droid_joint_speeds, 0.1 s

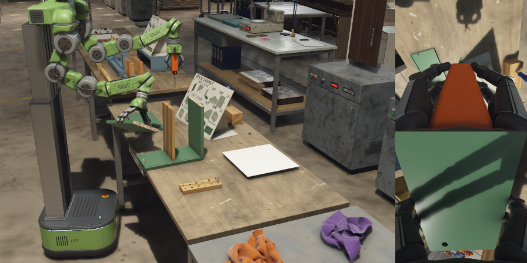R joints 3 -25 74 54 82 152 69, 403 -344 130, -26 -50 -83, 77 42 -49, 126, tips 19 -86 139, 18 86 139, -18 86 139, -18 -86 138. L joints 0 30 67 18 115 154 -63, 622 198 294, 0 0 -100, 100 3 0, 35, tips 20 24 145, 18 -26 146, -18 -25 146, -18 26 146. Torso joints 754. Base. Camera 598 -2473 988, 6 92 -39, 100 -6 0

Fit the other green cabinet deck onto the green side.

[0.05, -0.10, -0.03, -0.10, -0.57, -0.08, 0.23, 0.00, 0.000, 0.000, 0.000, 0.000, 0.000, 0.000, 0.000, 0.000, 0.000, 0.000, 0.000, 0.000, 0.00, 0.00, 0.00, 0.00, 0.00, 0.00, 0.00, 0.84, 0.000, 0.000, 0.000, 0.000, 0.000, 0.000, 0.000, 0.000, 0.000, 0.000, 0.000, 0.000, 0.000, 0.000, 0.000, 0.00]
